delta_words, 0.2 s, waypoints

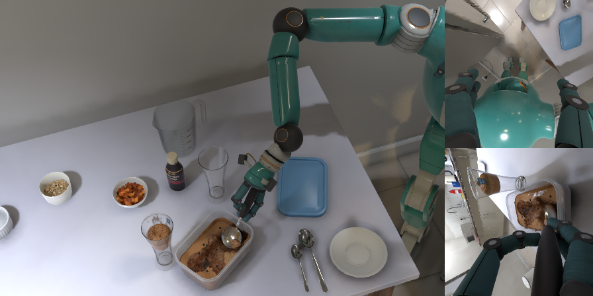R -64 1525 966, -61 61 -51, 47 79 38, 15, tips 0 22 118, 12 54 146, -12 55 146. L 486 1213 1090, 1 100 1, -88 0 47, 126, tips 0 75 145, 12 -74 147, -12 -74 147. Camera 2443, -5 79 61, 100 6 0

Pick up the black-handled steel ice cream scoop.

R right 22 down 6 away 18 tipaway 1 close 15t500511483i500495501m500491501 L right 0
